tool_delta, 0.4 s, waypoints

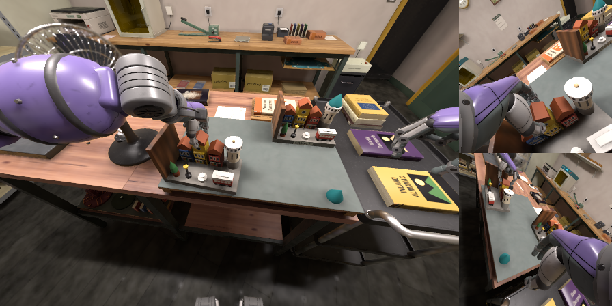R 385 242 195, 3 100 -6, -55 7 83, 46, tips 15 16 124, 23 78 126, 7 77 125, -10 40 66. L -87 299 326, 1 100 3, -20 3 -98, 42, tips 15 -18 124, 24 -74 126, 6 -75 125, -10 -42 56. Base. Head 0 49. Camera 468, 0 75 66, 100 0 0

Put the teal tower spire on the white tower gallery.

R531529566506499491501t500500500m500501500r500500500 L500500487500500500510t500505500i500494500m500495500r500502509
